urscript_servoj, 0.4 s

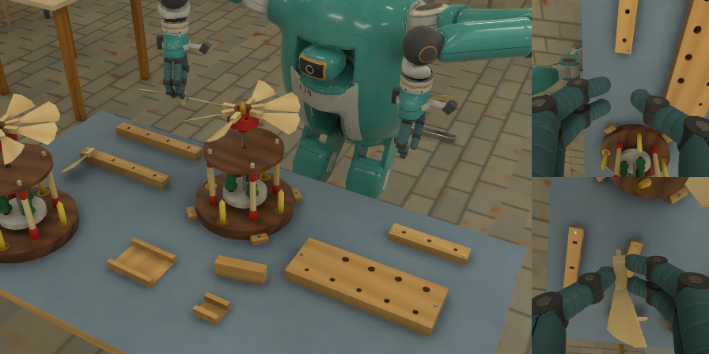R joints 118 86 -86 121 106 -83 39, 425 -242 1015, 7 3 -100, 94 34 8, 7, tips 0 -12 144, 12 12 146, -12 12 145. L joints 111 98 -80 122 -67 92 55, 369 315 1019, -9 -1 -100, 99 10 -9, 18, tips 0 18 145, 12 -17 146, -12 -16 146. Torso joints 439. Base. Camera 1414 628 1709, -68 -43 -59, -53 85 0
servoj([2.0681, 1.4988, -1.4984, 2.1114, 1.8565, -1.4429, 0.6862]) # right
rq_move(240) # right
set_thumb([0.000, -0.012, 0.144]) # right
set_index([0.012, 0.012, 0.146]) # right
set_middle([-0.012, 0.012, 0.145]) # right
servoj([1.9449, 1.7069, -1.3961, 2.1338, -1.1624, 1.6028, 0.9550]) # left
rq_move(219) # left
set_thumb([0.000, 0.018, 0.145]) # left
set_index([0.012, -0.017, 0.146]) # left
set_middle([-0.012, -0.016, 0.146]) # left
set_torso([0.439])
set_base([0.000, 0.000, 0.0000])

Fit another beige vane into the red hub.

servoj([2.2553, 1.2901, -1.4559, 2.0768, 1.9930, -1.5637, 1.3934]) # right
rq_move(255) # right
set_thumb([0.000, -0.003, 0.140]) # right
set_index([0.012, 0.003, 0.142]) # right
set_middle([-0.012, 0.005, 0.142]) # right
servoj([1.9447, 1.7075, -1.3962, 2.1338, -1.1627, 1.6020, 0.9541]) # left
rq_move(220) # left
set_middle([-0.012, -0.017, 0.146]) # left
